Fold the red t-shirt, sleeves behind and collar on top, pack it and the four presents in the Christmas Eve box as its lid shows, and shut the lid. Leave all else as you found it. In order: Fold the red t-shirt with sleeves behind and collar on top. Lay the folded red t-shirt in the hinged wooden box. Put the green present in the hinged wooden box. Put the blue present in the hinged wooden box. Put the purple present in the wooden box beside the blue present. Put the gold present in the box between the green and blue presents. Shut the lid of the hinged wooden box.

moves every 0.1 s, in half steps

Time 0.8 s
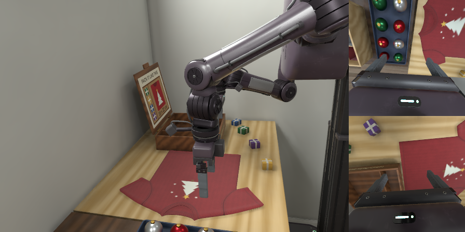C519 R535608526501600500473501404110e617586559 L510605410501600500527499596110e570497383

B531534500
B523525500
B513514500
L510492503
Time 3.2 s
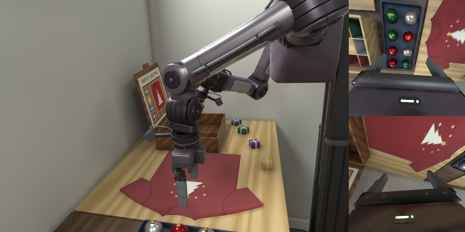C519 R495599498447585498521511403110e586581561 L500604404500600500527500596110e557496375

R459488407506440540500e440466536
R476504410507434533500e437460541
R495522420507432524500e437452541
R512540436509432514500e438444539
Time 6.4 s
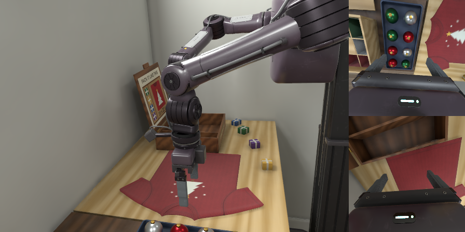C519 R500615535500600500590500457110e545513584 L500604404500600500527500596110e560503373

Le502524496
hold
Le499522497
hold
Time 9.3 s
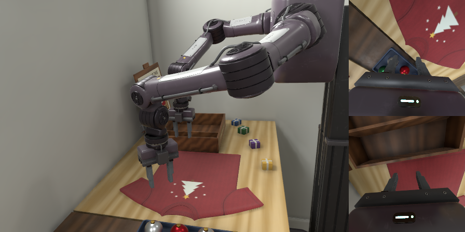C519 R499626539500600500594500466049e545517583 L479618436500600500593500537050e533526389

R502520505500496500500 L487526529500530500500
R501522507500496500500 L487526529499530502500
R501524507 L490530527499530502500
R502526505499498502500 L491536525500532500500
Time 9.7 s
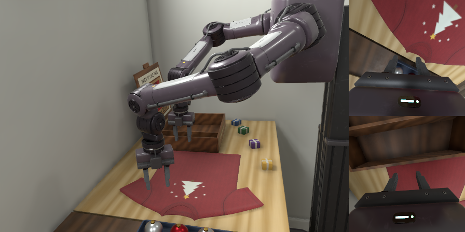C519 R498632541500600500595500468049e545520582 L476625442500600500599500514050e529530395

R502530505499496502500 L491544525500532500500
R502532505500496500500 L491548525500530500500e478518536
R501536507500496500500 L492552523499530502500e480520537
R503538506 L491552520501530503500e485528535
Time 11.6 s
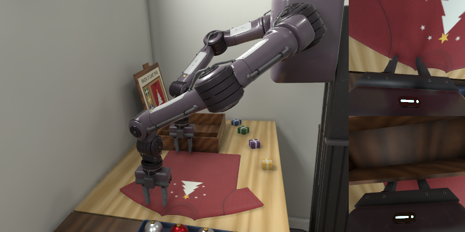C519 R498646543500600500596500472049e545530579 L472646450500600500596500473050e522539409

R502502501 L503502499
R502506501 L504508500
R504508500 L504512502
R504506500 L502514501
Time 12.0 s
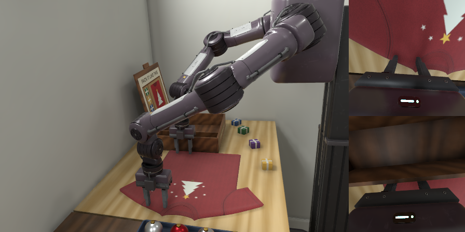C519 R499648543500600500596500472049e545531578 L472648450500600500596500473050e522540409

R502504501 L502512501
L502510501
L502508501
R502502501 L502506501
R502504501
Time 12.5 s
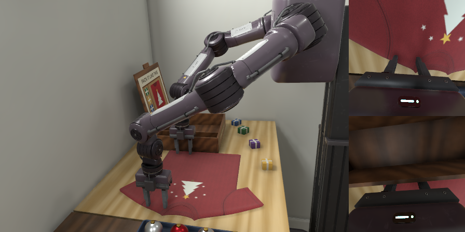C519 R499648543500600500596500472049e545531577 L472648450500600500596500473050e522540410

L502504501
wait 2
R502504501500500500490 L502504501500500500490
R502504501500500500490 L502504501500500500490
R502504501500500500490 L502504501499500502490
hold
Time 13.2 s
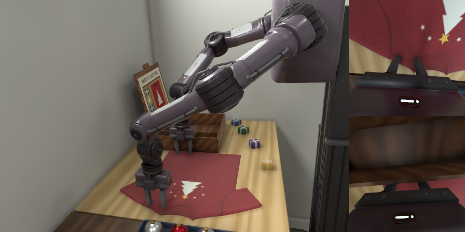C519 R498648543500600500596500472048e545531577 L472648450500600500596500473040e522540410

R502502501 L504504502500500500490
R504502502500500500490 L504506502500500500490
R504504502500500500490 L502506501500500500490
R504504502500500500490 L503504499500500500490
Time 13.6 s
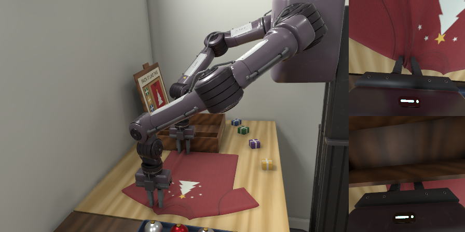C519 R498648543500600500596500472024e545531577 L472648450500600500596500473022e522540411

R502504501500500500490 L503504499500500500490
R502504501500500500490 L503506499500500500490
R504504502500500500490 L504506500499500502494
R504504502500500500494 L504504500499500502494
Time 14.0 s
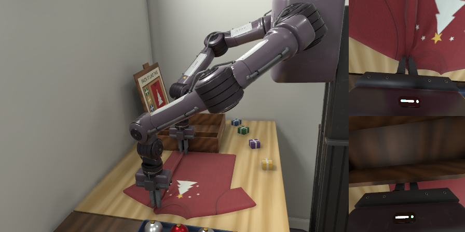C519 R498648543499600500596501472006e545531577 L472648450500600500596500473007e522540410

R504504502500500500494
L504506500
hold
hold
hold
hold
hold
L504504500
hold
hold
L504506500
hold
hold
hold
hold
hold
hold
L504504500
hold
L504506500
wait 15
R504506500
hold
R504504500
hold
hold
hold
hold
L504504500
hold
L504506500
hold
hold
hold
hold
hold
hold
hold
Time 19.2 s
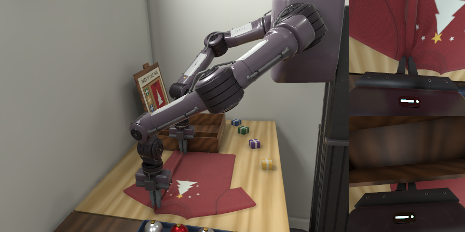C519 R498648543499600500596501472004e545531577 L472648450500600500596500473007e522540410

R504498500 L503498499
R504490500498498499500 L503490499
R504480502 L502478501
R503470504 L502466501
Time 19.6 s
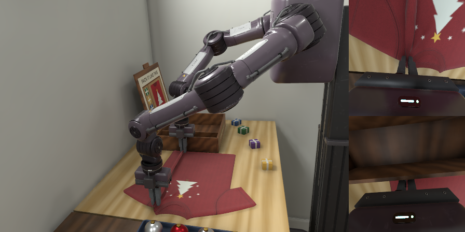C519 R498645542500600499596500473004e545530579 L472645450500600500596500473007e522539409

R503460504501500498500 L500458500500500500500
R501454503 L500454500
R500452500 L497450501
R497452501 L498450499
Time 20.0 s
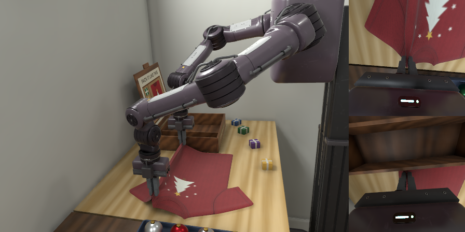C519 R498635543501600500596499473004e545524582 L471635449500600500596500473007e523535406

R499452502 L498450499
R500452500 L498452499
R498452499e497470501 L498452499
R497454501 L496452498
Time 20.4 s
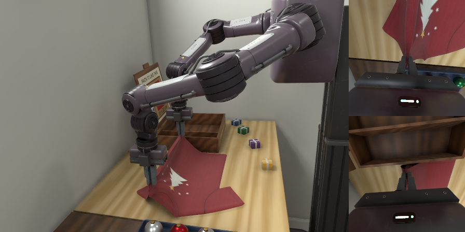C519 R497625542500600500596500473004e545518584 L470625449500600500596500473007e523531403

R497458501 L497458496
R498466499 L498466499
R500474500 L500474500e494484503
R500482500 L500480500e493484505
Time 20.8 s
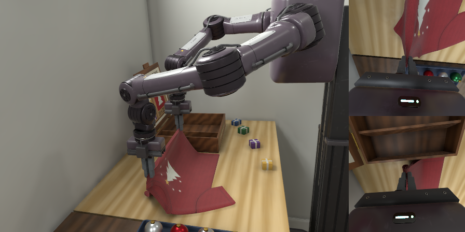C519 R496618542501600500596499473004e546513585 L469618449500600500596500473007e523528402

L502490501500502500500e495492504
hold
R504498502 L503498499
hold
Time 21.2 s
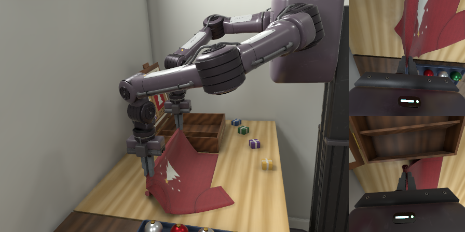C519 R496617542501600500596499473004e546513585 L469617448500600500596500472007e522527402

hold
hold
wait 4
R502490501 L501490503
R499482502 L498480504e491488509
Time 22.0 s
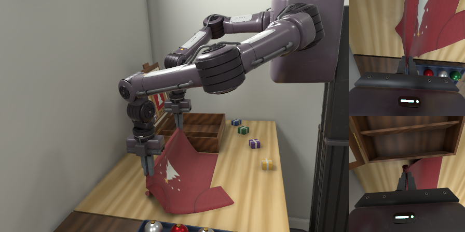C519 R496616542501600500596499473004e546512585 L469616449500600500596500472007e522526402

R495472502 L495470502e489476508
R492464502 L493464501e488472509
R489454503 L490454501500498500500e488462509
R486448504 L486446504e486458513
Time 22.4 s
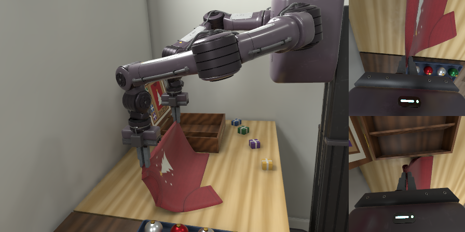C519 R493607542501600500596499473004e546508585 L466608449500600500596500473007e521520402

R484446505 L483442502e487456516
R482444504 L483444502e485454519
R484444505 L482444504e488454523
R484446505499500502500 L484444505e488458523
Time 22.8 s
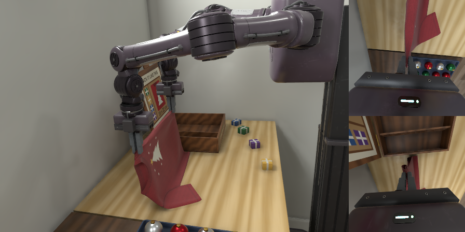C519 R488595543500600500596500473004e546502584 L462595449500600500596500473007e519509405

R481446506e498470483 L481444506e487454527
R481446506e497460476 L481444506e488450530
R481446506e496464473 L481444506e489452533
R481446506e496472473 L481446506e490454535
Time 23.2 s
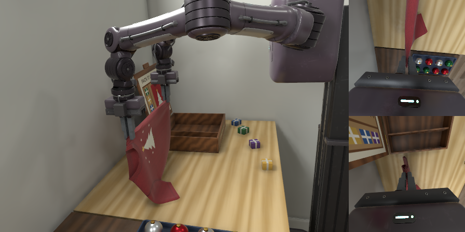C519 R483584544500600499596500473004e546494581 L457584450500600500596500473007e517498409

R480448507e498468467 L478448506e492454541
R477448508e498468462 L477446506e490462540
R477448508 L477446506e491470543
R477448508 L477448508e490470547
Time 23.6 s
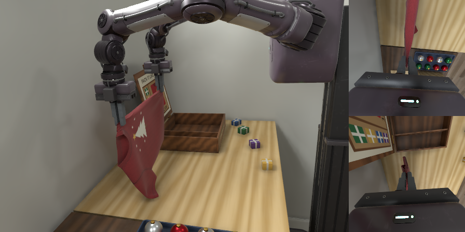C519 R478572545500600499596500473004e546486575 L451572451500600500596500473007e516489416

R477448508 L477448508e490474552
R476450507e495480450 L476450507
R479458509e494484449 L478456506
R483464507 L484464505
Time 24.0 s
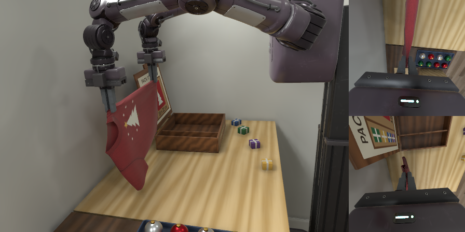C519 R472562547500600499596500473004e546482567 L445562453500600500596500473007e515484425

R490476506 L491474504e493492542
R495482504 L495482504e496490537
R500490504 L498488504
hold
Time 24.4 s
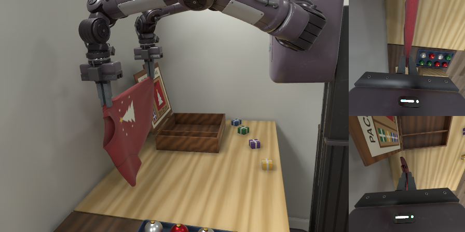C519 R469559547500600499596500473004e545481562 L443559454500600500596500473007e515481430

hold
hold
hold
hold
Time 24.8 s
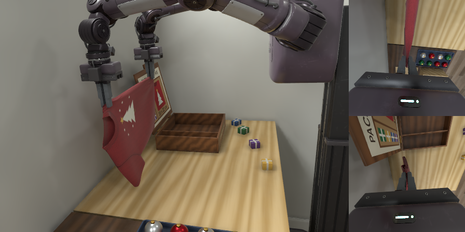C519 R469559547500600499596500473004e545481562 L443559453500600500596500473007e515481430

R510500503 L507500499
R512500504
hold
L506498501
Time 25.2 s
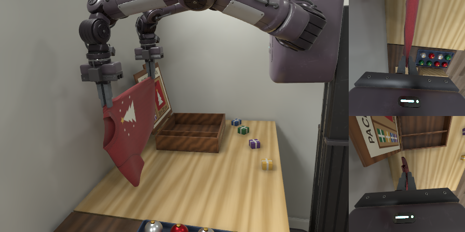C519 R470559547500600499596500473004e545481563 L443559453500600500596500473007e515481430

hold
hold
hold
hold
hold
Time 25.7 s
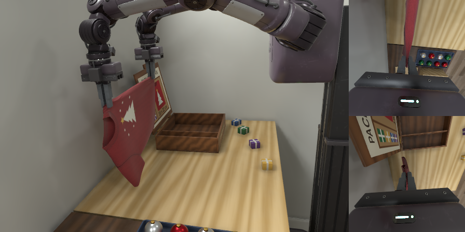C519 R470559547500600499596500473004e545481563 L443559453500600500596500473007e515481430

hold
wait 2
R512506499 L512504499
R520512497 L520510497
R530516496 L528514495
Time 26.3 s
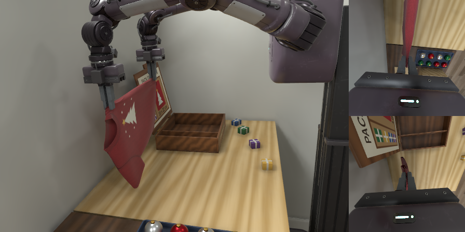C519 R472561546500600499596500473004e546481566 L446561453500600500596500473007e516482427

R536520492503500499500 L535518494499498502500
R541528491 L543526492
R547534489 L547532489
R547538489 L547538489
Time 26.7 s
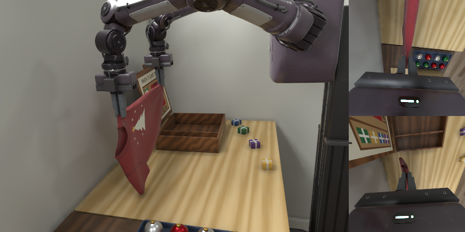C519 R481568544500600501596500473004e548481574 L454568450499600500596500474007e519483416

R546540491 L546538491
R545542493 L544540490
R544542490 L544540490
R544540490 L544540490
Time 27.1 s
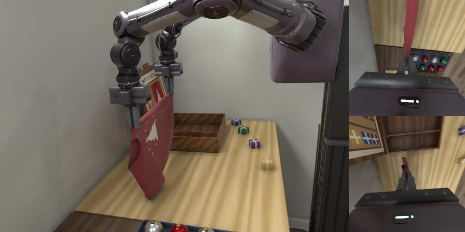C519 R490577541500600501596500473004e549485581 L464577448499600500596500474007e522487407

R544540490e502514517 L542540489
R544542490e501514514 L542540489
R543542492 L544542490
R543540492499502502500 L544542490501500503500
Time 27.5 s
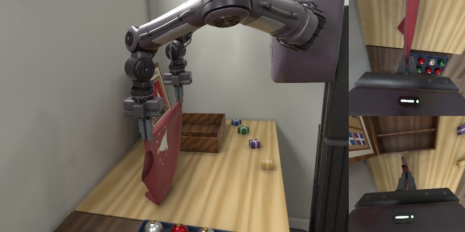C519 R499587539500600501596500473004e550488585 L473587445499600500596501474007e525491400

R543540492500502504500 L541540491
R544540490501500507500 L541538491502500505500e520528468
R543538492502500508500 L543538492502502508500e525538461
R544538490502500508500 L544538490502500508500e527542462
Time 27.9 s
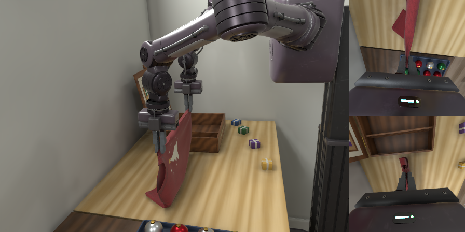C519 R508596536494600502596506472004e551492589 L482596443494600501596506473007e531498392

R541538491502500508500 L542538489502500508500e526542469
R541540491502500508500 L541540488502500508500e526540473
R541540491502500508500 L540540490502500508500
R543540492502500508500 L541538491502500508500
